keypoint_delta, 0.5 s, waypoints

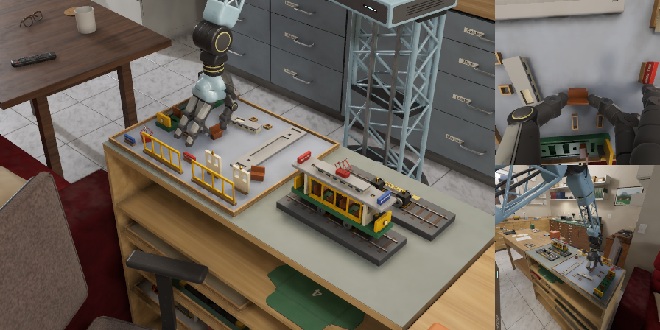R -116 1055 1713, -2 100 -3, -76 -3 -65, 32, tips 0 -28 175, 30 115 165, 0 27 177, -30 111 168. Camera 1957, -1 57 82, 100 2 0

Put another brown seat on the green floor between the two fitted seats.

R492460518488500490504500518t500514496i500484510m500479493r500492505
